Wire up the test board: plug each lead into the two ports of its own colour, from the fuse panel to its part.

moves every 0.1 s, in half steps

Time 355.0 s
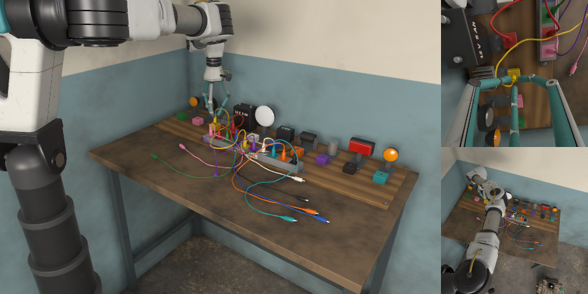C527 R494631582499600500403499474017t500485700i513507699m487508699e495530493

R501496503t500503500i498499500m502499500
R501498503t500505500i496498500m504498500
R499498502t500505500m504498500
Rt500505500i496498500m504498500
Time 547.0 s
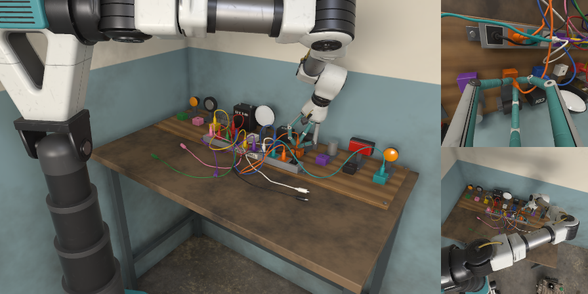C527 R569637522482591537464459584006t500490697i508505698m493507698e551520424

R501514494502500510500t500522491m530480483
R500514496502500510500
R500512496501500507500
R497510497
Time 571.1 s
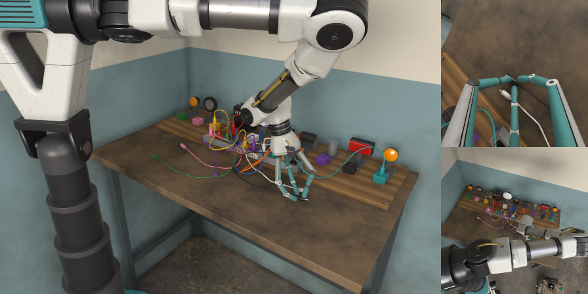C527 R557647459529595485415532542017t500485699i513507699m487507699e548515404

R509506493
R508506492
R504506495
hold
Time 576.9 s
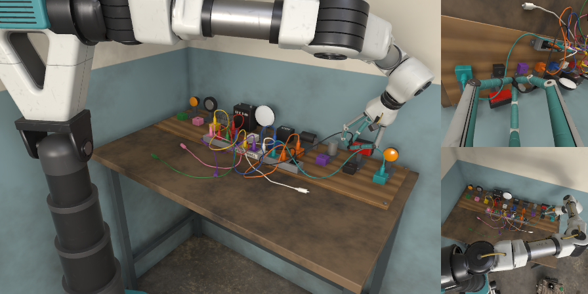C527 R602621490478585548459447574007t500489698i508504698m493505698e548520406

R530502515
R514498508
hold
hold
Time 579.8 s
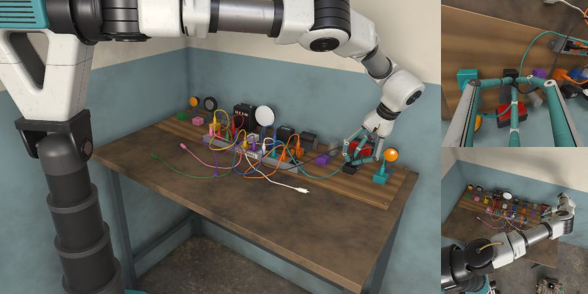C527 R607637493479592534457461581007t500489698i508504698m492505698e551521431

hold
R492502494
hold
hold
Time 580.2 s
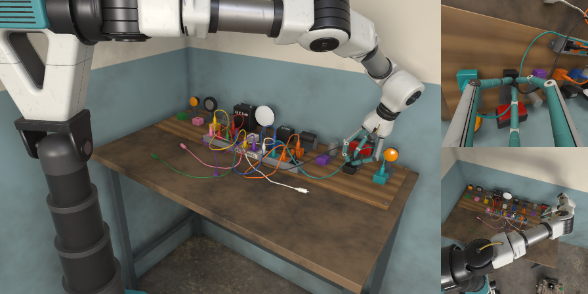C527 R607637493479592534457461581007t500489698i508505698m492505698e550522431

Ri473482485m527481485
R492504494t500522491i471481484m528480484
R492508494
R490510493
R490510493
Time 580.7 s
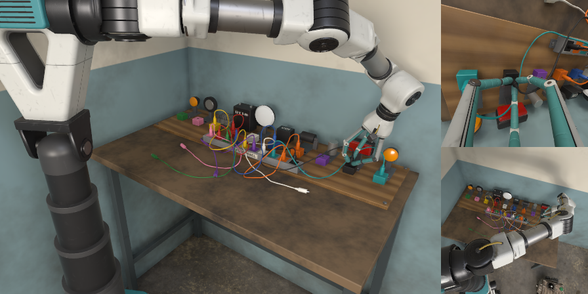C527 R607638493480592534457461581006t500489697i508504698m492505698e550522432

hold
hold
hold
R492508494
R490510493
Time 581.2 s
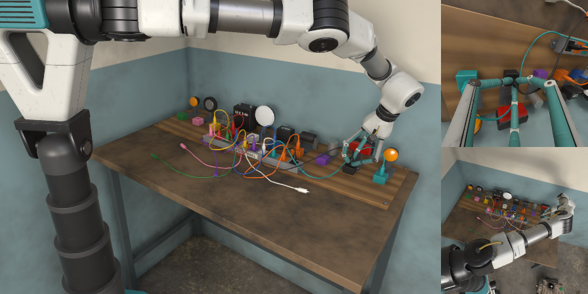C527 R607638493480592534457460581006t500490697i508505698m492505698e550522432

R490510493
R490510493
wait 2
Rt500520493i472479484m529478484
hold
Rt500522491i471482484m530482484
R490504493
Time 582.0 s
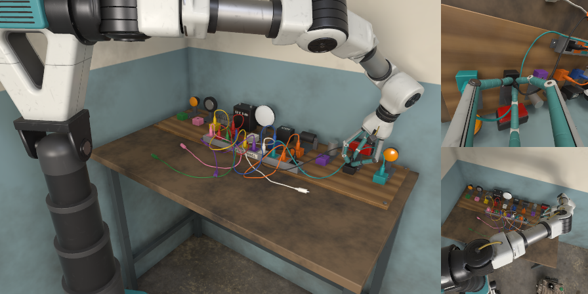C527 R607638492480592534457460581006t500490697i507505698m492506698e550522433

R491498496
R491492496
R491488496
hold
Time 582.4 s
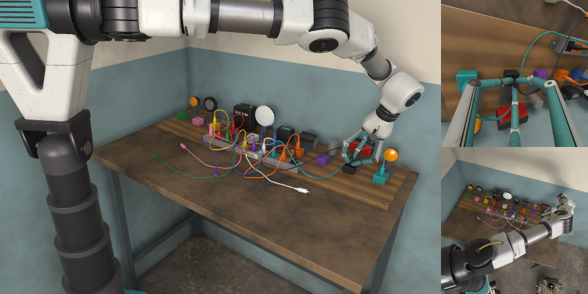C527 R607638492479592533457461581006t500490697i507506698m492506698e550522432

hold
hold
hold
R491494496t500511496i485491493m516490493
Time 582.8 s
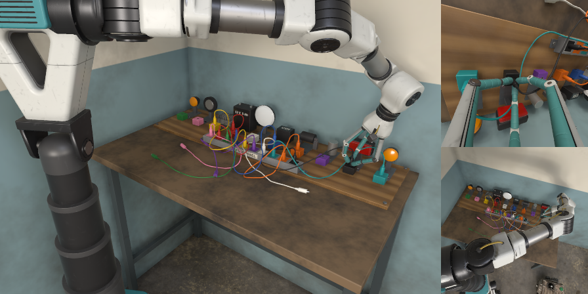C527 R607638493479592533457461581007t500490697i507505698m492506698e551522431

R489496495t500501500i500500501m501500500
R489494495t500499500i501501500m499501500
R488486497t500499500i501501500m499501500
R488462497t500498499i501500499m499500499
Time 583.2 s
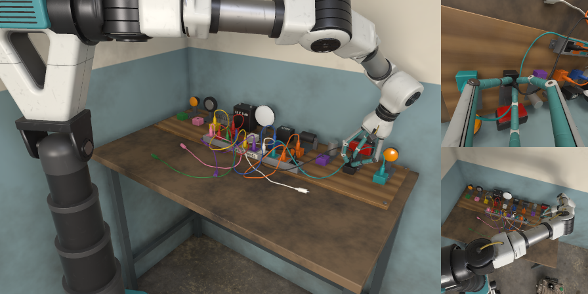C527 R606638492479592533457461581012t500487697i509507698m489507699e551521431

R486432496t500498500i502501500m499500500
R476402490t500498500i502501500m499501500
R460388483496496498500t500499500
R440396478491488492500t500498501i504502501m497502501
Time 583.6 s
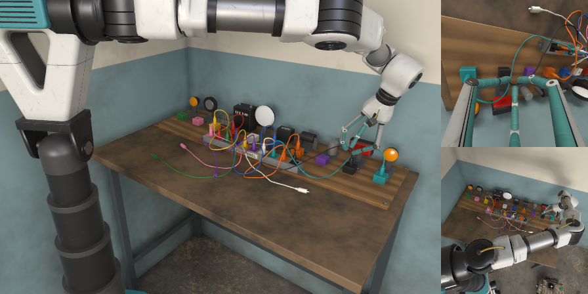C527 R603624491479592532456462581016t500485697i511507698m488508698e550518418

R422412475484478482500t500498502i505502501m496501501
R405434472478472475500t500497502m496501501
R392450469475470472500i503501501
R380466466474468469500t500498500
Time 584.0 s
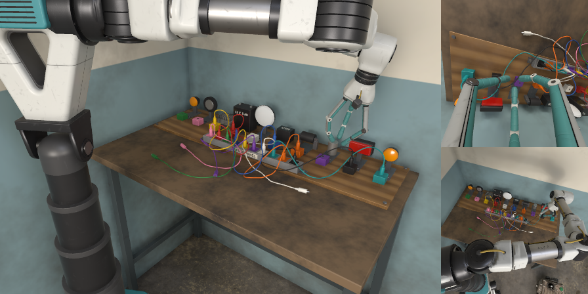C527 R589614486488598519441478577024t500482699i516509699m484509699e547516401

R371480462474468469500
R369498461473466471500
R369512461475466472500
R378530465474466474500
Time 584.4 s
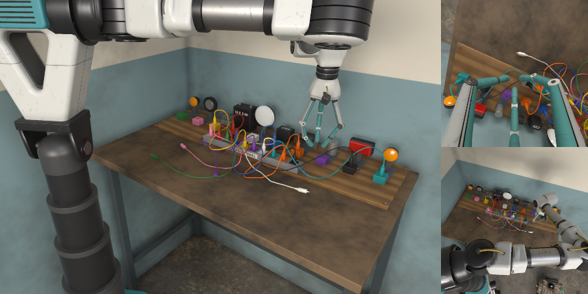C527 R570615479503600503426500567025t500481699i516510700m484509699e544513392

R388542467474466474500
R404558474474468474500
R420568479474468474500
R441578485478472475500
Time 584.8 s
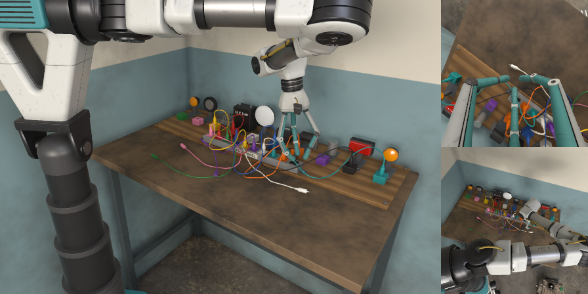C527 R557624474518598491417520552025t500481699i516510700m484509699e545512396

R458582491482478481500
R475576493488486486500
R485564496494492493500
R493542497
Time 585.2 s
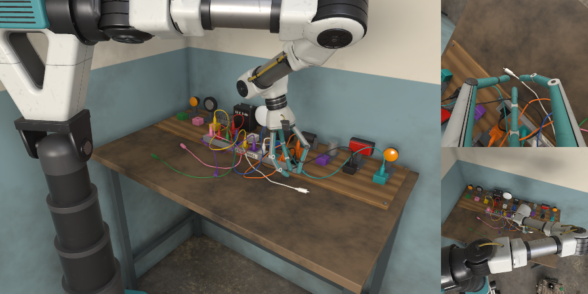C527 R554635472526596486415529543025t500481699i516510700m484509699e548515406

hold
hold
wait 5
R500496500
hold
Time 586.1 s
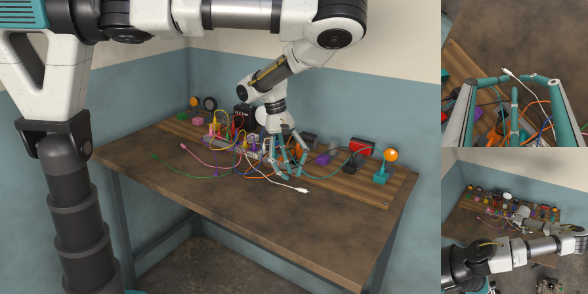C527 R554637472526596487414529543025t500481699i516510700m484509699e549515408

hold
hold
hold
R510510491499500497500t500504500i497498500m503498500
R523522486t500509498i487492496m512493496
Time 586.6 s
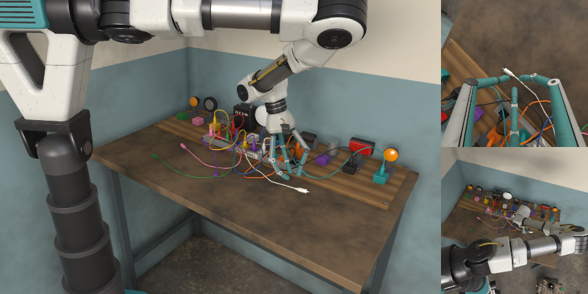C527 R554637472526596487414529543024t500482699i516509700m485509699e549515408

R531534483498502495500t500501500i498499500m501499500
R531538483498502495500t500505499i493496498m507496498
R523536486t500498501i505503502m495503502
R517530490t500499501
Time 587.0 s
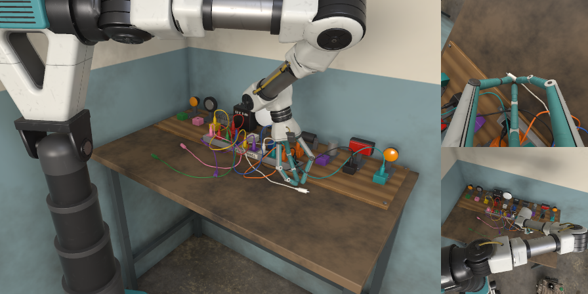C527 R559643470528595485416532543009t500488698i508505698m491505698e549516410

R509522493
R504516495
R501514498
R498514499
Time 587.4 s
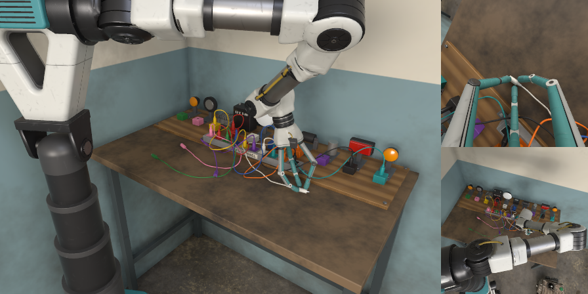C527 R561647469528595485416532543017t500485699i513508699m487508699e549517411

R502512496
R504508495
R508508492
R510508491
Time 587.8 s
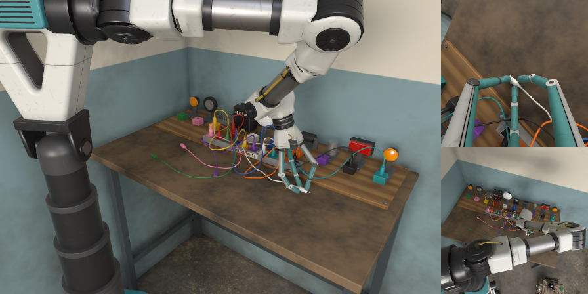C527 R562648469529594485416533543018t500484699i513508699m487508699e549518412

hold
hold
Rt500501501
hold
hold
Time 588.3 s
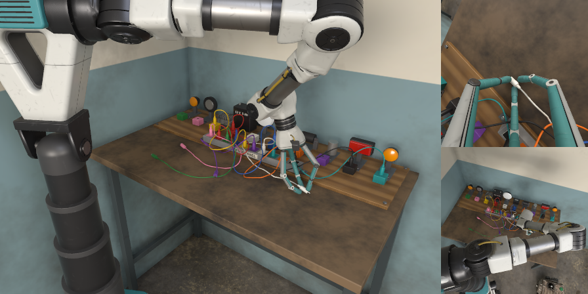C527 R563648469529594485416533543017t500485699i513508699m487508699e549517412

hold
R499506497497500497500i498499500m502499500
R499506497496500494500t500499500i496497500m504498500
R499506497496500494500i496497500
R500506496t500500501i499500500m501500500
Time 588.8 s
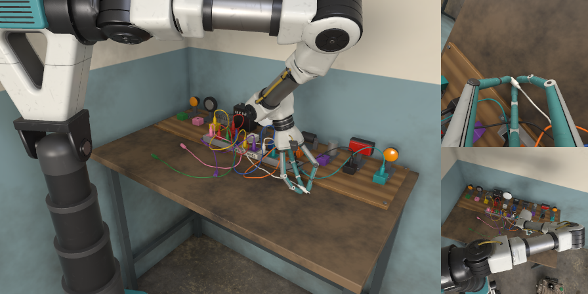C527 R563648469531594484417535543014t500485699i510506700m489507700e550518413

Rt500506499i494497497m506496497
R500502496t500507498i492496496m507495496
R497488497m508495497
R496468498i492495497m509494497
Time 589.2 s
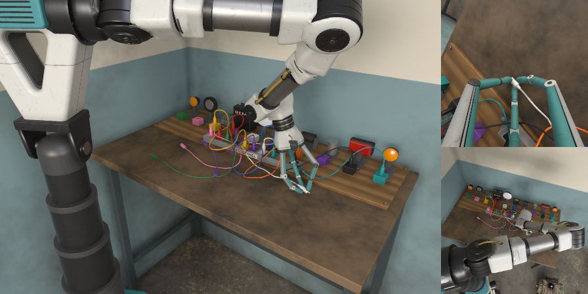C527 R563648468532593483417536542011t500487698i509506699m489507699e550518413

R494446499t500507498i491494496m510493496
R491432501t500508498i490493496m511493496
R491444501t500509497i488493495m512493495
Rt500510497i487492495m514492494
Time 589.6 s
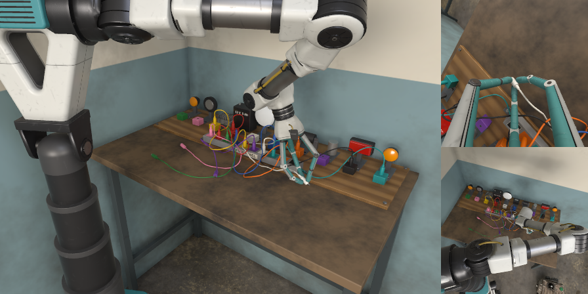C527 R562639468532593483417536543010t500488698i509505699m490506699e549515408

R496484500t500511497i486492494m515491494
Rt500511496m516491493
hold
Re499510497
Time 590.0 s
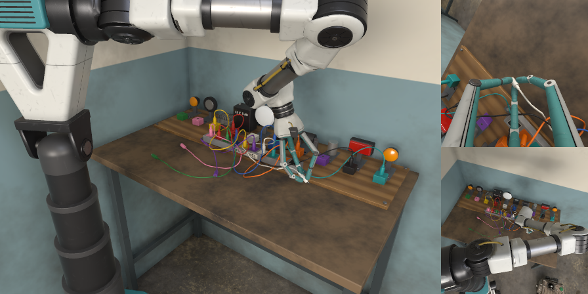C527 R562638469532593483417536542009t500489698i509505699m490506699e549515408

hold
hold
hold
hold
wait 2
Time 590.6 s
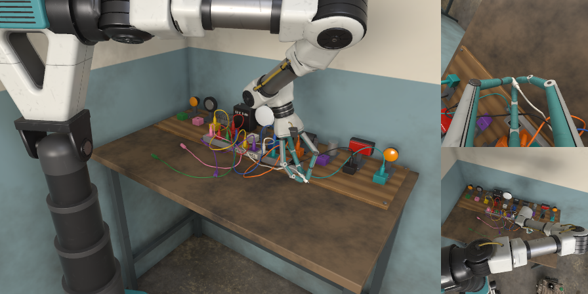C527 R562638469532593483417536542009t500489698i509505699m490506699e549515407

R477498483499508497500t500515495i479488490m522487490
R454498469497516497500t500516494i477487489m524486489
R431498457495530496500
R417496455493540495500t500516494
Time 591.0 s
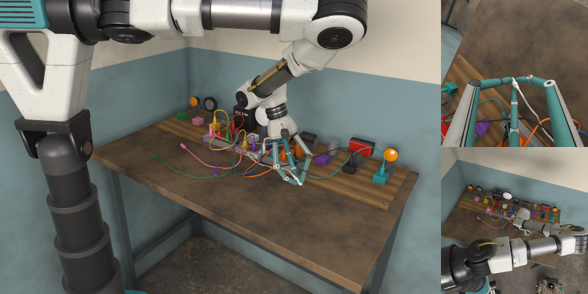C527 R556638464532592479422538550008t500489698i508504698m490505698e549515407

R409496459492546494500
R402496464492550494500
R398496469492550494500
R394494474491552496500
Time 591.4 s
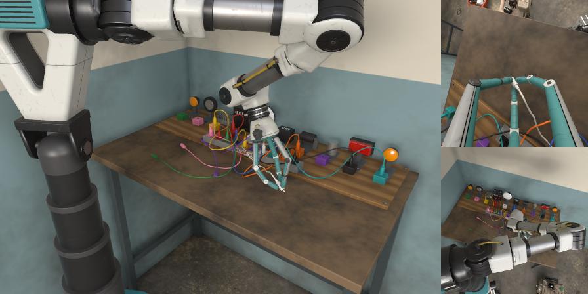C527 R540638458527590467439543567008t500489698i508504698m490505698e549518412

R391494479491552496500
R389492485491552496500
R388492493490552493500
R387490499490552493500
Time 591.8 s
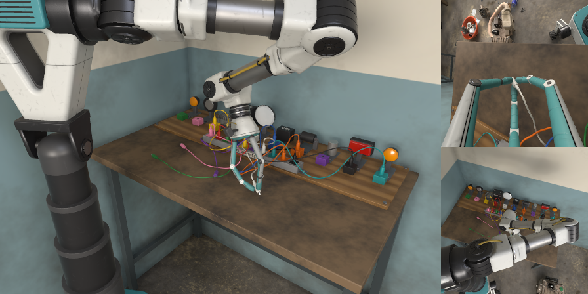C527 R523637455519588456461547579008t500489698i508504698m490505698e550522421

R388488508492552494500m525487488e501520574
R389486511492550494500e499518569
R394484518493544495500e495516572
R402482521493536497500e496512566
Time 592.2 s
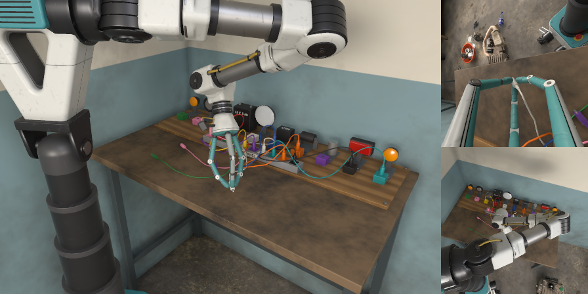C527 R505635456510585449484552584008t500489698i508504698m490505698e550525433

R417484521
R432484521498512499500
R455490513
hold
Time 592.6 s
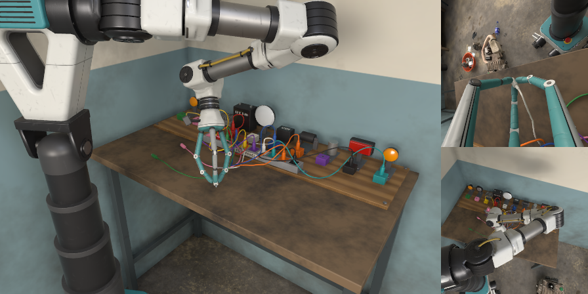C527 R495633459506585447490553584008t500489698i508504698m490505698e549527442

hold
hold
hold
hold
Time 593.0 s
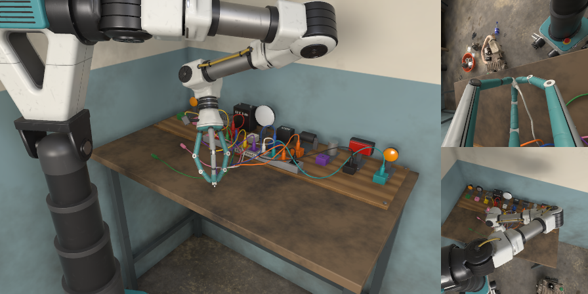C527 R494633460506585447490553584008t500489698i508504698m490505698e549527443

R477494514i477489489
R456488531
R436480553
R427472569
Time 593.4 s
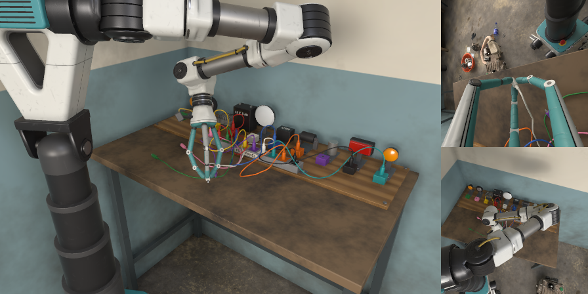C527 R488631465506585447490553584008t500489698i508505698m490505698e547529449

R427462578500496500500
R432454582502492501500
R444446585502486501500
R456438586502482501500
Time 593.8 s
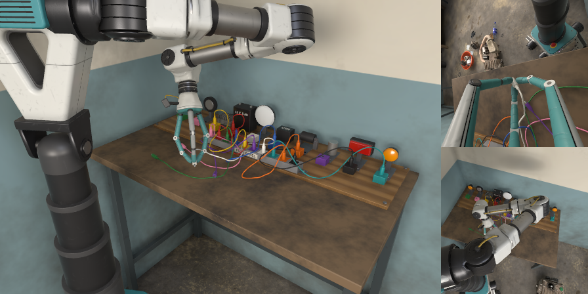C527 R479625478509585448486553584008t500489698i508505698m490505698e542530464

R474430587502480501500e473472569
R489426587504480502500e476464555
R507424584504480502500
R521424579504480502500
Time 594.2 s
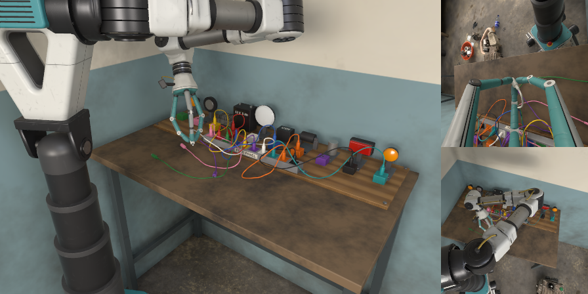C527 R478614492513586451477551583008t500489698i508505698m490505698e538525474

R532428566502482501500
R537436555503484499500
R536446544501488498500
R531458533501490498500
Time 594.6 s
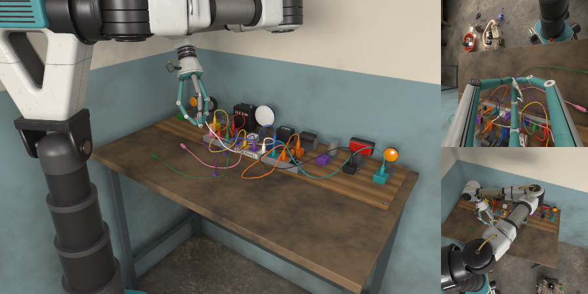C527 R484604501517586453470550581008t500489698i508505698m490505698e538520476

R520472519
R510484511
hold
Ri478487489m526488488
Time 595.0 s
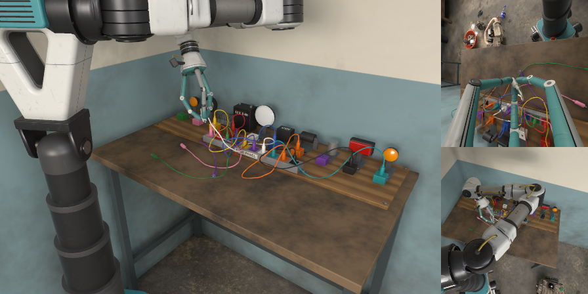C527 R486602503518586453468550580008t500489698i508505698m490505698e538519476

hold
hold
hold
hold
